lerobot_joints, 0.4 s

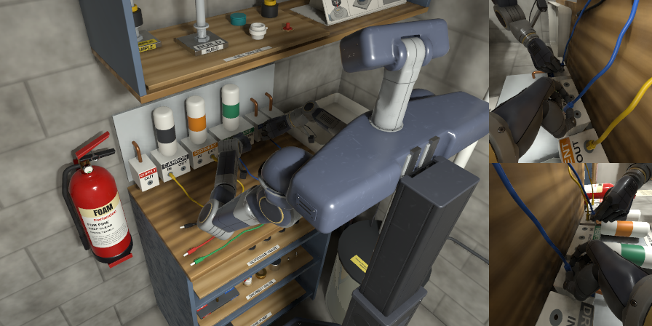R joints 29 45 -32 45 76 -58 -134, 690 -225 74, 73 3 -68, -4 100 0, 2, tips 17 34 106, 20 57 107, 6 45 62, -10 43 56, -22 42 51. L joints 11 45 -59 62 49 -33 -75, 654 -38 97, 73 1 -68, -1 100 0, 1, tips 14 -35 106, 18 -57 108, 6 -45 62, -10 -44 56, -22 -42 51. Torso joints 717. Base. Camera -330 622 1040, 62 -45 -65, -58 -82 1
{"right_j1.pos": 28.6, "right_j2.pos": 44.9, "right_j3.pos": -31.7, "right_j4.pos": 44.8, "right_j5.pos": 75.7, "right_j6.pos": -58.2, "right_j7.pos": -134.1, "right_grip.pos": 3, "right_thumb_x.pos": 17.1, "right_thumb_y.pos": 33.8, "right_thumb_z.pos": 106.3, "right_index_x.pos": 20.1, "right_index_y.pos": 57.1, "right_index_z.pos": 107.4, "right_middle_x.pos": 6.2, "right_middle_y.pos": 45.5, "right_middle_z.pos": 62.3, "right_ring_x.pos": -10.1, "right_ring_y.pos": 43.5, "right_ring_z.pos": 55.7, "right_little_x.pos": -21.8, "right_little_y.pos": 41.6, "right_little_z.pos": 50.7, "left_j1.pos": 11.2, "left_j2.pos": 45.1, "left_j3.pos": -58.5, "left_j4.pos": 61.5, "left_j5.pos": 49.3, "left_j6.pos": -32.9, "left_j7.pos": -75.0, "left_grip.pos": 1, "left_thumb_x.pos": 14.5, "left_thumb_y.pos": -34.8, "left_thumb_z.pos": 105.8, "left_index_x.pos": 18.3, "left_index_y.pos": -57.1, "left_index_z.pos": 108.4, "left_middle_x.pos": 6.5, "left_middle_y.pos": -45.2, "left_middle_z.pos": 62.4, "left_ring_x.pos": -10.2, "left_ring_y.pos": -43.6, "left_ring_z.pos": 55.8, "left_little_x.pos": -22.3, "left_little_y.pos": -41.7, "left_little_z.pos": 50.8, "t1.pos": 717.2, "forward.pos": 0.0, "left.pos": 0.0, "turn_left.pos": 0.0}

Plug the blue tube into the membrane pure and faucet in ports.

{"right_j1.pos": 31.7, "right_j2.pos": 42.2, "right_j3.pos": -34.7, "right_j4.pos": 49.0, "right_j5.pos": 75.8, "right_j6.pos": -58.0, "right_j7.pos": -133.0, "right_grip.pos": 8, "right_thumb_x.pos": 18.1, "right_thumb_y.pos": 29.8, "right_thumb_z.pos": 107.3, "right_index_x.pos": 18.1, "right_index_y.pos": 60.1, "right_index_z.pos": 107.4, "right_middle_x.pos": 6.2, "right_middle_y.pos": 45.5, "right_middle_z.pos": 62.4, "right_ring_x.pos": -9.8, "right_ring_y.pos": 43.2, "right_ring_z.pos": 55.1, "right_little_x.pos": -21.3, "right_little_y.pos": 41.6, "right_little_z.pos": 50.8, "left_j1.pos": 11.3, "left_j2.pos": 45.0, "left_j3.pos": -58.6, "left_j4.pos": 61.6, "left_j5.pos": 49.3, "left_j6.pos": -33.0, "left_j7.pos": -75.1, "left_grip.pos": 1, "left_thumb_x.pos": 15.9, "left_thumb_y.pos": -44.8, "left_thumb_z.pos": 100.9, "left_index_x.pos": 21.5, "left_index_y.pos": -44.2, "left_index_z.pos": 100.4, "left_middle_x.pos": 6.5, "left_middle_y.pos": -45.1, "left_middle_z.pos": 62.5, "left_ring_x.pos": -10.6, "left_ring_y.pos": -43.2, "left_ring_z.pos": 55.3, "left_little_x.pos": -22.0, "left_little_y.pos": -41.7, "left_little_z.pos": 50.9, "t1.pos": 716.9, "forward.pos": 0.0, "left.pos": 0.1, "turn_left.pos": 0.0}
